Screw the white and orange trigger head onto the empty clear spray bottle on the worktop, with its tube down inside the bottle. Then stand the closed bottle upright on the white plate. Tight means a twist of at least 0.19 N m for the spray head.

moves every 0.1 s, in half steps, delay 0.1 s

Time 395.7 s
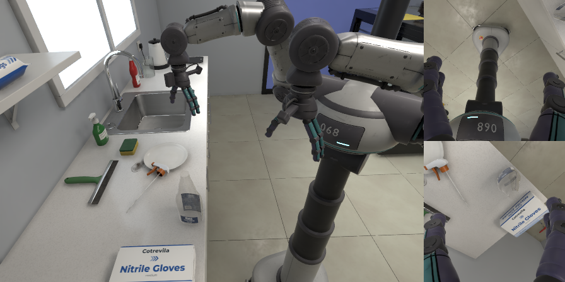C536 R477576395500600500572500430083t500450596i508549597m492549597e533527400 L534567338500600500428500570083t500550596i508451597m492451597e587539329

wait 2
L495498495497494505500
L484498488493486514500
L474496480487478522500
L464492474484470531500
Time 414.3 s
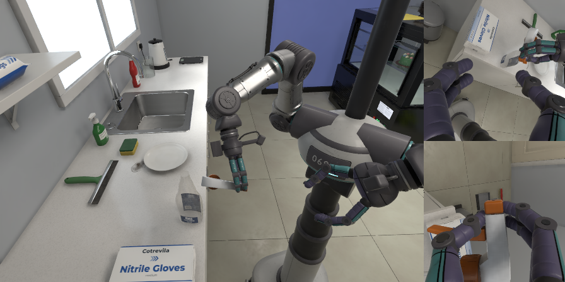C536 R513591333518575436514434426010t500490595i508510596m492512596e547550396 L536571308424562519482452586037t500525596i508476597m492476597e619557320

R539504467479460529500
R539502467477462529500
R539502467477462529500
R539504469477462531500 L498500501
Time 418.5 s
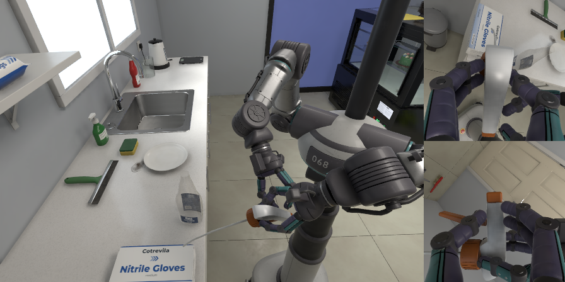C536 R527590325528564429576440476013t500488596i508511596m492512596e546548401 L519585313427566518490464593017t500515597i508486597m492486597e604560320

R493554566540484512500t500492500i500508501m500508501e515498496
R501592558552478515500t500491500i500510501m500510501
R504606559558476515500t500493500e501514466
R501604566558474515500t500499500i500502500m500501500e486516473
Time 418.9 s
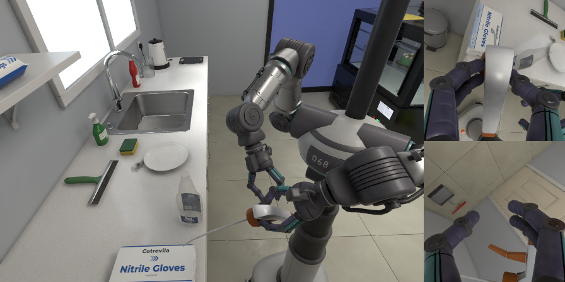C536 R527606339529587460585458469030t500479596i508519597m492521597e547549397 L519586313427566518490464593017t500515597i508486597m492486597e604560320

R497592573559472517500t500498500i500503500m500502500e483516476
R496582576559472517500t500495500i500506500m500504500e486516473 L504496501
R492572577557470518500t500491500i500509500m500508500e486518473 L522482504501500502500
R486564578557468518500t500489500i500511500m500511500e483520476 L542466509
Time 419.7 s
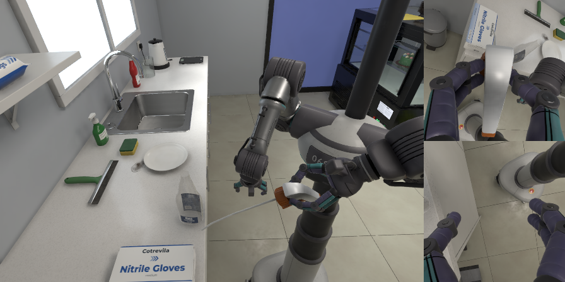C536 R521635373501589546600500497066t500461596i508538597m492539597e540557387 L535572317425564518491463593017t500515597i508486597m492486597e620554323

R466520557549458520500t500489500i500511500m500511500e486526477 L569442517501502502500
R464516549547456520500e486526477 L558450515502502501500e547502504
R461512540543454522500e484526479 L545460513502500501500e536506496
R460508529539450521500e482528480 L533470508495504503500e524510489
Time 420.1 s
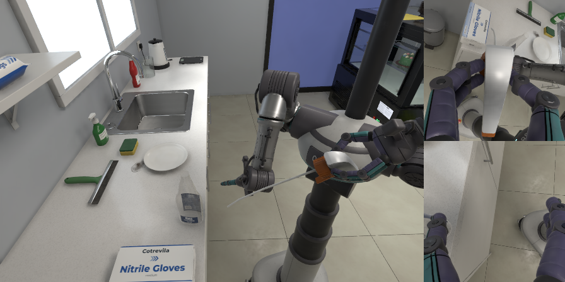C536 R514638383475569567596510526083t500450596i508549597m492549597e537561384 L547562320424562519492462592017t500515597i508486597m492486597e629554324

R462506519536448519500e483528482 L518484504471524508500e510520475
R463508508534446520500e481532482 L506494500443546513500e500524469
R467510494530444519500e479534483 L502498499430556517500
R473512483525440516500e487534481 L500500500428560517500
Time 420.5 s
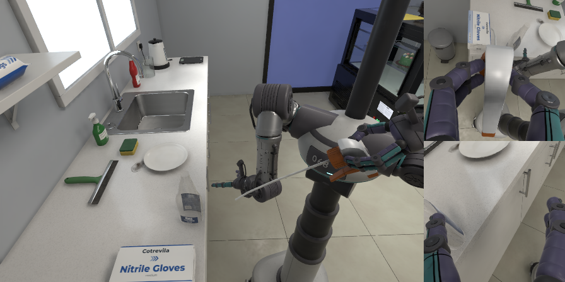C536 R505639386440545566577510563083t500450596i508549597m492550597e533567380 L550559320424562519516489598017t500515597i508486597m492486597e632557320

R479516475522438513500e489534482 L501500502428560517500
R487520466519438509500e486536485 L500500500432556516500
R494522464514442505500e488532487 L500500500457534510500
R501522465509448502500e492530488 L500498500485512504500
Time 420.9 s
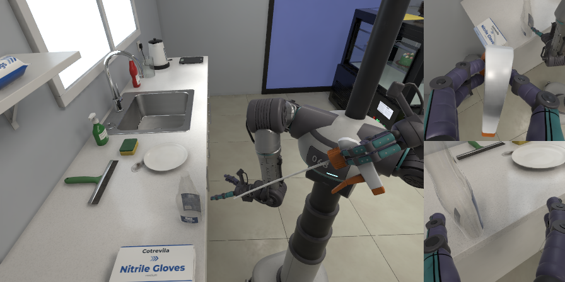C536 R501643380413531538541503591083t500450596i508549597m492550597e530575376 L550559320424562519551538577017t500515597i508486597m492486597e631560317

R506520469504458501500e499526488
R508516475502468499500e504516491
R505508486502482499500
hold
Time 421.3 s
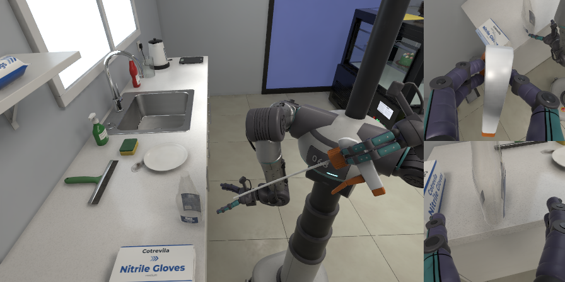C536 R502647373405529513513500599083t500450596i508549597m492550597e530580373 L550559320424562519552541575017t500515597i508486597m492486597e631560316

hold
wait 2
R482510501499500504500t500504500i500496500m500496500
R463522502501502510500t500505500i500495500m500495500
R449530501501504512500
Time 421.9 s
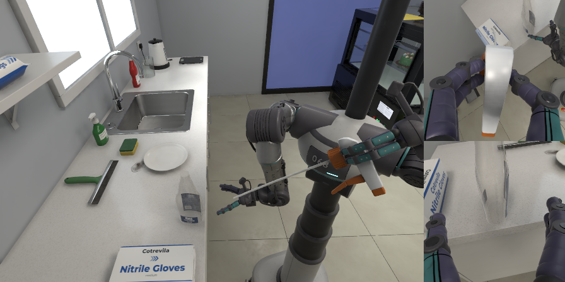C536 R499648373405527513513500599083t500452597i508547597m492547597e529583373 L550559320424562519552541575017t500515597i508486597m492486597e631560316

R438534502501502512500t500503500
R431526506501502510500t500509502i500493502m500493502
R428514509t500500499i500499500m500499500e469520515
R434506509t500503501i500497501m500497501e465508522
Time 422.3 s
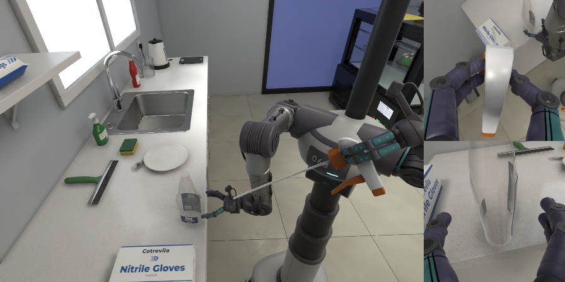C536 R485654374403520515515500599072t500458597i508542598m492542598e524591373 L550559320424562519552541575017t500515597i508486597m492486597e631560316

R442504509t500512501i500490501m500490501
R454504506t500500499i500500499m500500499
R466502505t500501498i500499498m500499498 L500500500
R482500503t500499499i500501499m500501499
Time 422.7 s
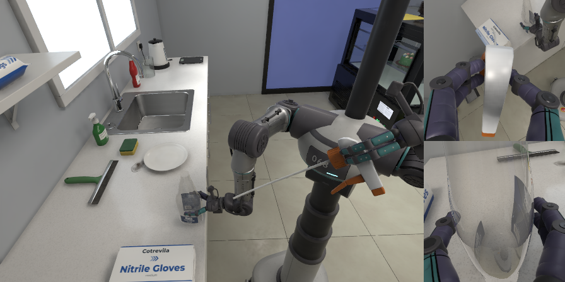C536 R475655376403520515515500599061t500465598i508536599m492537598e519592376 L550559320424562519552541575017t500515597i508486597m492486597e631560316

Rt500518499i500486500m500486500
Rt500499500i500500499m500500499
Rt500498499i500501499m500501499
Rt500495499i500502499m500502499
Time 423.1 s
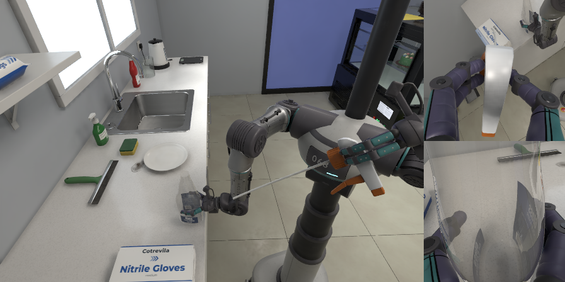C536 R472655376403520515515500599053t500468597i508533597m492533597e519592377 L550559320424562519552541575017t500515597i508486597m492486597e631560316

Rt500501499i500496500m500496500
Rt500504500
Rt500505500i500495500m500495500
Ri500495500m500495500
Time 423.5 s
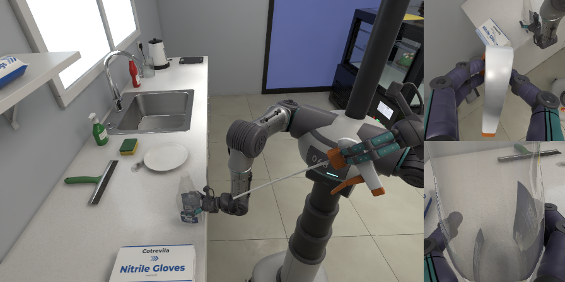C536 R472655376403520515515500599053t500467596i508531597m492532597e519592377 L550559320424562519552541575017t500515597i508486597m492486597e631560316

Ri500495500m500495500
Ri500495500m500495500
Rt500502500i500495500m500495500
R500500500t500498500i500495500m500495500
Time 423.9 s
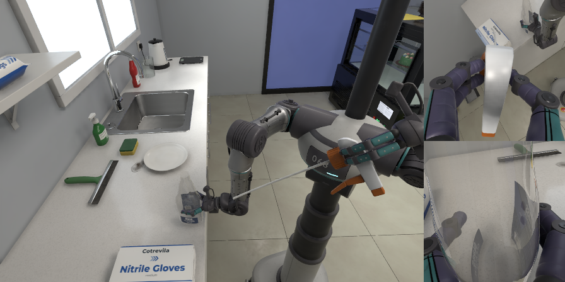C536 R472655376403520515515500599047t500469596i508527597m492528597e519592377 L550559320424562519552541575017t500515597i508486597m492486597e631560316

Rt500505500
Rt500522496i500485497m500485497
Rt500536487i500476492m500476492
Rt500537484i500472490m500472490
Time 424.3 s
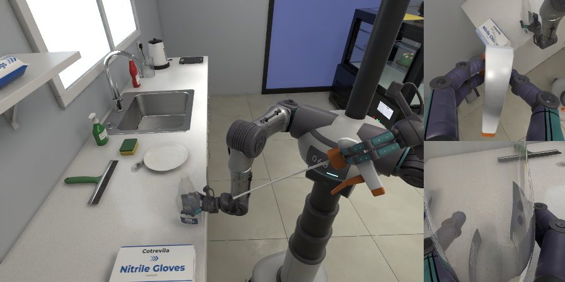C536 R472655376403520515515500599043t500471596i508525597m492525597e519592377 L550559320424562519552541575017t500515597i508486597m492486597e631560316

Rt500537482i500470488m500469488
Rt500536483
hold
Ri500469488m500468488
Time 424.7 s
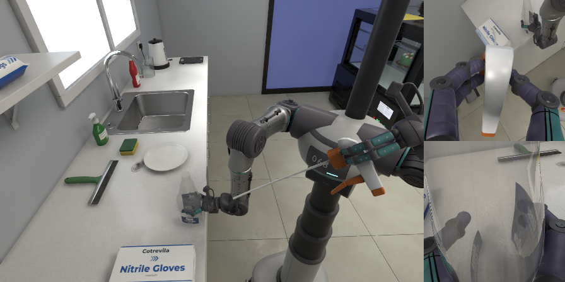C536 R472655376403520515515500599040t500474595i508524597m492525597e519592377 L550559320424562519552541575017t500515597i508486597m492486597e631560316

hold
R500496500 L501500502
R500476500 L498508509499500498500
R500452500 L497514513499502498500
R501428498495506497500 L499510511
R500416492486514493500e511418532
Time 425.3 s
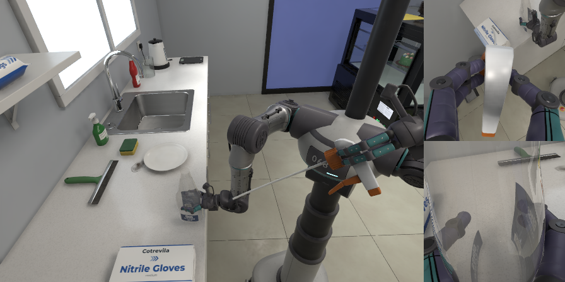C536 R472650376403520515515500599040t500474595i508524597m492525597e520587377 L549561322425563519553541575017t500515597i508486597m492486597e631560316

R500438484474530486500e500436537 L501500502
R498468478461542479500
R497484474455548479500
R497488474455550479500
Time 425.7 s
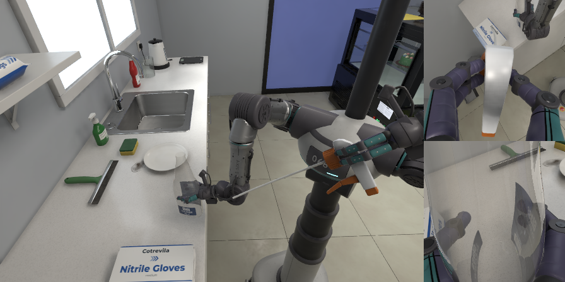C536 R472638373410533529535516592040t500474595i508524597m492525597e520574384 L549561322425563520553541574017t500515597i508486597m492486597e631560316

R499490473455550479500
R498490476455550481500
R498488476455550481500
R498488476455550481500e476514517
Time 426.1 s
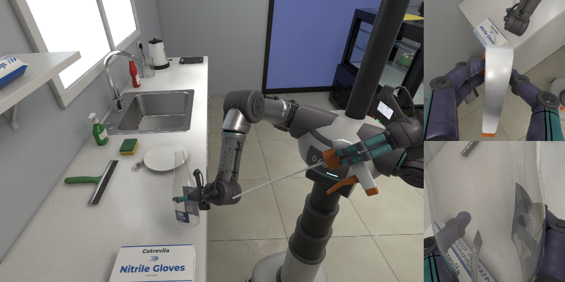C536 R472636368430557544569535564040t500474595i508524597m492525597e517574387 L549561322425563520553541574017t500515597i508486597m492486597e631560316

R496490478458550482500
R497490480458552482500
R498490478458554482500
R496488478458554482500
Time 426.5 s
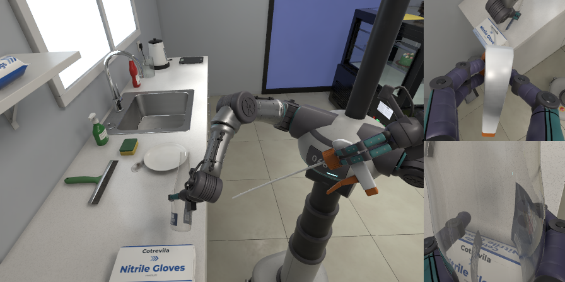C536 R472634362460581542592537515040t500474595i508524597m492525597e512579390 L549561322425563520553541574017t500515597i508486597m492486597e631560316

R496488478460554482500
R497490480460554482500
R497492480460554482500
R497490480462554481500
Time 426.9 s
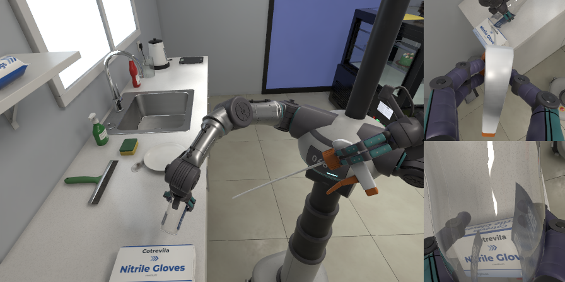C536 R471632358483594529593525473040t500474595i508524597m492525597e510582391 L549561322425563520553541574017t500515597i508486597m492486597e631560316

R497490480464554481500
R499490482464556481500
R499492482463556479500
R499492482465556478500
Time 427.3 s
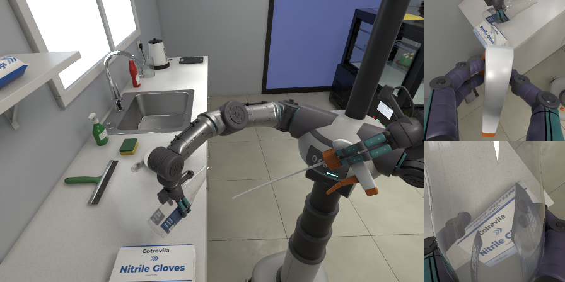C536 R471631353503600504575500434040t500474595i508524597m492525597e507586393 L549562322425563520553541574017t500515597i508486597m492486597e631560316

R499492482465556476500
R499492480465556476500
R499492482467556476500
R499492482467556476500
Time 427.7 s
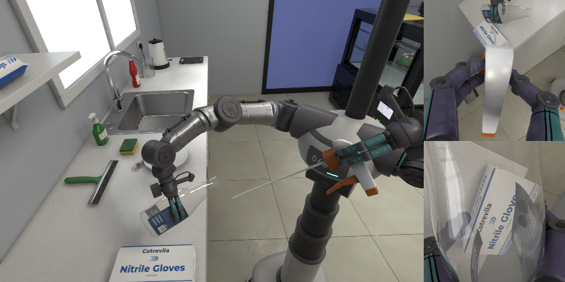C536 R471629348516594470534466413040t500474595i508524597m492525597e503585401 L549561322425563520553541574017t500515597i508486597m492486597e631560316

R499492482466554474500e483502550
R499492482467554471500
R501494481467554470500
R501492481467554470500
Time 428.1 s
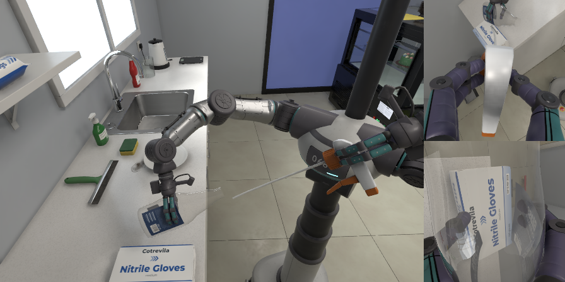C536 R471627343515580442490442419040t500474595i508524597m492525597e500585411 L549561322425563520553541574017t500515597i508486597m492486597e631560316

R501492481467554470500
R501492481469552469500
R507490481472546472500
R516484483475538476500
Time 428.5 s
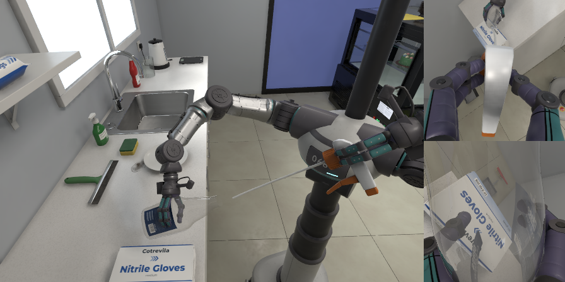C536 R471626339505563423453433442040t500474595i508524597m492525597e499586417 L549561322425563520553541574017t500515597i508486597m492486597e631560316

R525476487484524486500
R530474490492510494500
R523482494
hold
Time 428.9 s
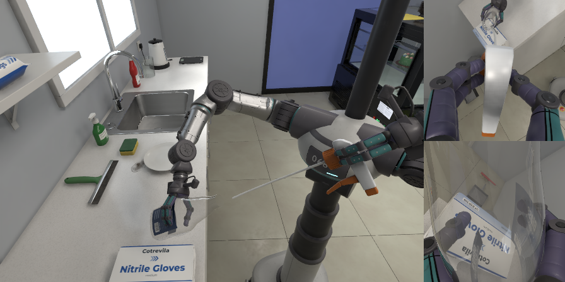C536 R475621336496552415435434462040t500474595i508524597m492525597e500582420 L549561322425563520553541574017t500515597i508486597m492486597e631560316

R500498500500500500500
hold
L500498500
L492492502
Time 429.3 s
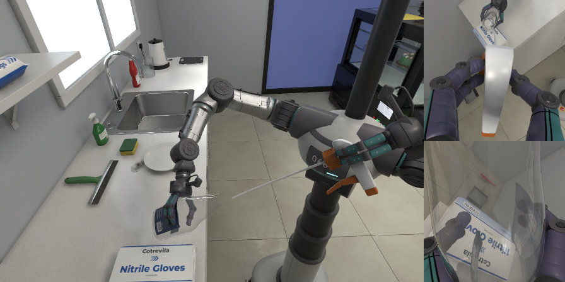C536 R476620336496552415435434462040t500474595i508524597m492525597e501582420 L549561322425563520553541574017t500515597i508486597m492486597e631560316

L485490504499500498500
L485496504
L488504503
L490508501
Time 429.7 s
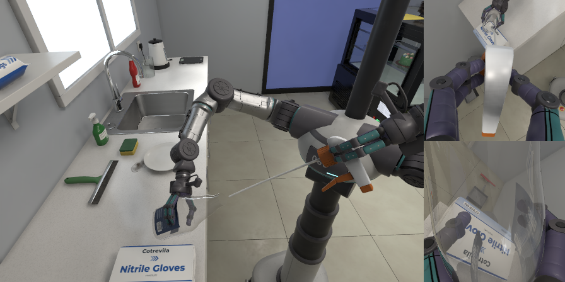C536 R476620336496552415435434462040t500474595i508524597m492525597e501582420 L547561323425563519553540574017t500515597i508486597m492486597e628559317

L488508503
L486510504
L484512502
L482514501
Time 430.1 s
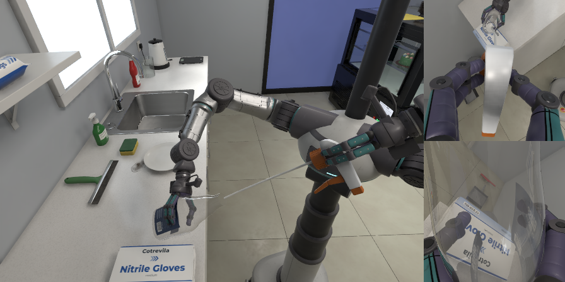C536 R476620336496552415435434462040t500474595i508524597m492525597e501582420 L544563323425563519553540574017t500515597i508486597m492486597e626559317

L478516502
L470522504
L462528506
L452536507
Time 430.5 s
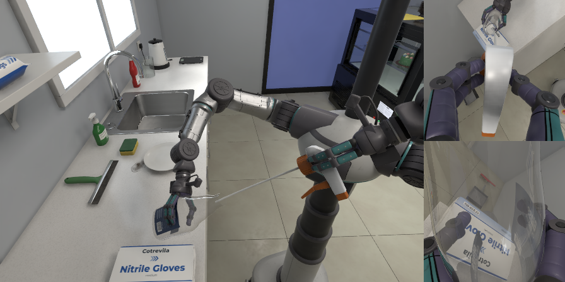C536 R476620335496552415435434462040t500474595i508524597m492525597e501582420 L539566324425563519553540574017t500515597i508486597m492486597e623559317

L446542508
L442544509
L445544511
L451540509
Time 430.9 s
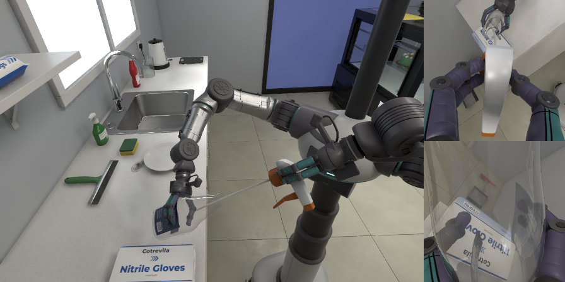C536 R476620335496552415435434462040t500474595i508524597m492525597e501582420 L526576326425563520553540574017t500515597i508486597m492486597e612560317

L459534509
L471524508
L481516505
Rt500535485m500468487 L490510503
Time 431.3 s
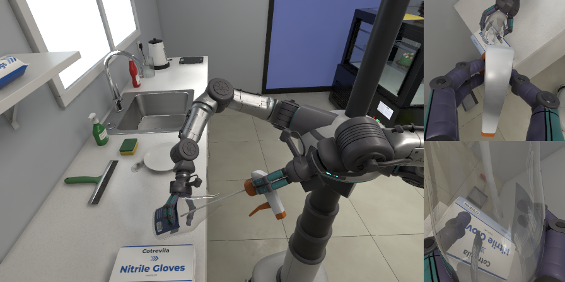C536 R476620335496552415435434462040t500474595i508524597m492525597e501582420 L518583328425563519553540574017t500515597i508486597m492486597e605562318

L496502501
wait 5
L502498499
hold
hold
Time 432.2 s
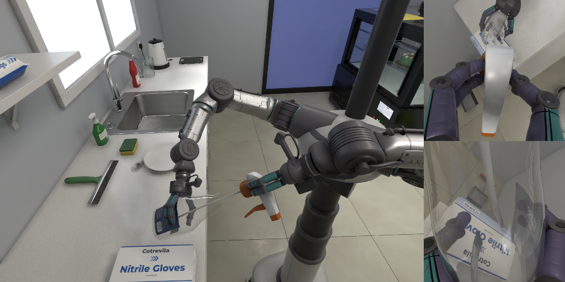C536 R476620335496552415435434462040t500474595i508524597m492525597e501582420 L518583328425563519553540574017t500515597i508486597m492486597e605562318

hold
L486510504
L475520507
L469526508
L469526508
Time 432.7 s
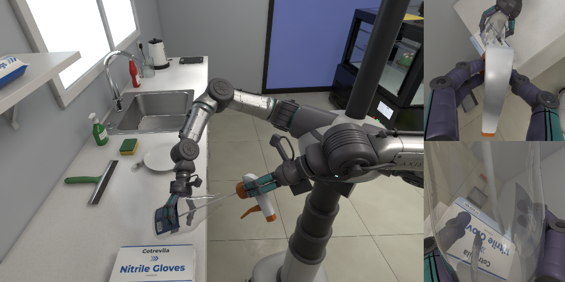C536 R476620335496552415435434462040t500474595i508524597m492525597e501582420 L514586329425563519553540574017t500515597i508486597m492486597e601563319

L472522505
L479518506
L485512504
L490508503
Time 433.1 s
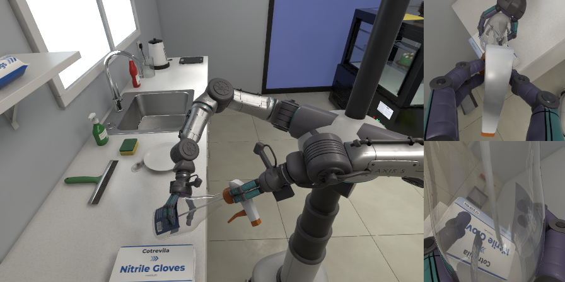C536 R476620335496552415435434462040t500474595i508524597m492525597e501582420 L509591330425563519553540574017t500515597i508486597m492486597e596565320

hold
hold
hold
L498500501506496498500
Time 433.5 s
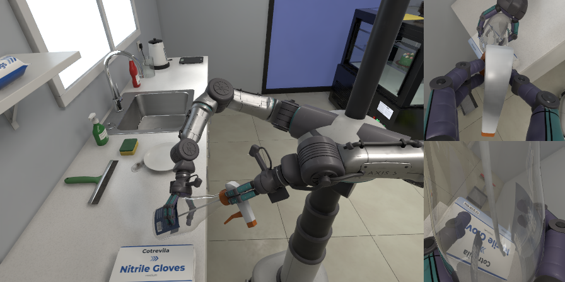C536 R476620335496552415435434462040t500474595i508524597m492525597e501582420 L508591330425563519553540574017t500515597i508486597m492486597e595565320

L494502502514488496500e494504500
L492504502519482495500
L496504501523480494500
L499502498525478493500
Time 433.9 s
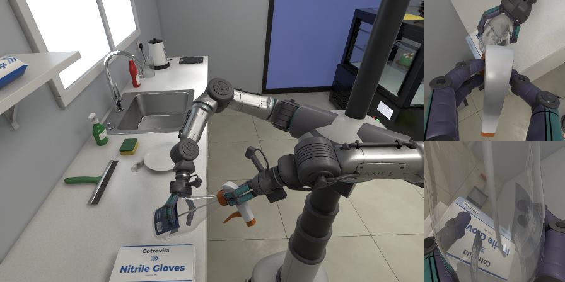C536 R476620335496552415435434462040t500474595i508524597m492525597e501582420 L506592330425564519546528584017t500515597i508486597m492486597e594566320

L502502499527476493500
L504504501528476495500
L503504505526478495500
L502500506525478493500
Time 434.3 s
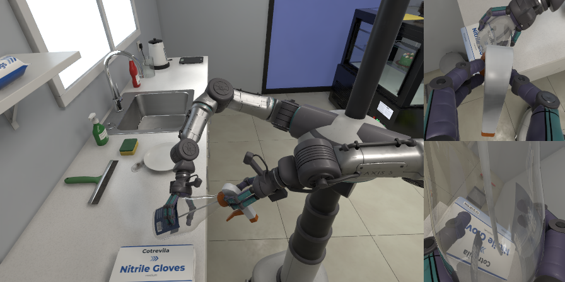C536 R476620335496552415435434462040t500474595i508524597m492525597e501582420 L507593330425563519531508595017t500515597i508486597m492486597e595564321

L500498506527476493500
L499496504527476493500
L499496502526478495500
L498496499526478495500
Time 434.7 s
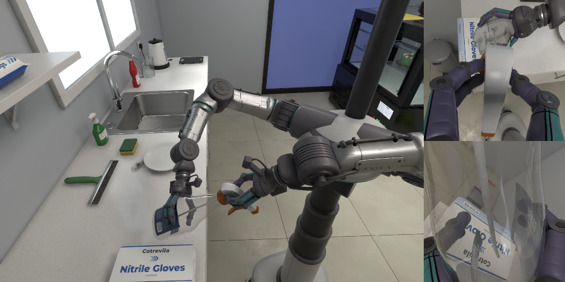C536 R476620336496552415435434462040t500474595i508524597m492525597e501582420 L506593331425564519516490598017t500515597i508486597m492486597e594563323

L497498497527476493500
L499500496527476493500
L501502498526478495500
L503502497526478495500
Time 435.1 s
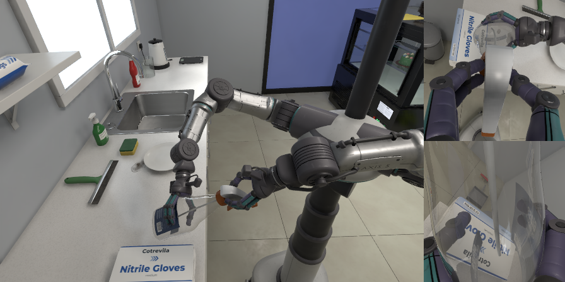C536 R476620336496552415435434462040t500474595i508524597m492525597e501582420 L506593331425564518499471596017t500515597i508486597m492486597e594562325

L504504499527476493500
L505504503527476493500
L503502505527476493500
L502500506526478495500
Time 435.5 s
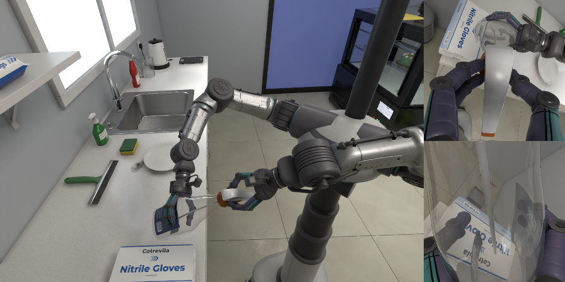C536 R476620336496552415435434462040t500474595i508524597m492525597e501582420 L507593331425564518481453586017t500515597i508486597m492486597e594561326

L500500506526478495500
L499496504527478493500
L499496502527476493500
L498496501527476493500
